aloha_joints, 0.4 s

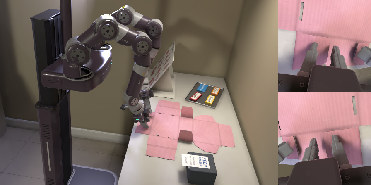R joints -18 49 52 91 -22 -44 45, 375 -26 832, 37 39 -85, -3 -90 -43, 29. L joints 0 57 38 102 -36 -45 34, 375 98 832, 33 -41 -85, -3 -90 43, 29. Torso joints 831. Base. Camera 443 -1275 1667, -9 88 -46, 99 14 8
[0.004, 0.998, 0.665, 1.783, -0.630, -0.780, 0.600, 0.31, -0.316, 0.852, 0.916, 1.590, -0.377, -0.759, 0.777, 0.31, 0.831, 0.000, 0.000, 0.000]

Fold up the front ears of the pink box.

[-0.098, 0.879, 0.829, 1.858, -0.181, -1.022, 0.265, 0.39, -0.277, 0.627, 0.969, 1.788, -0.333, -0.820, 0.695, 0.32, 0.831, 0.000, 0.000, 0.000]
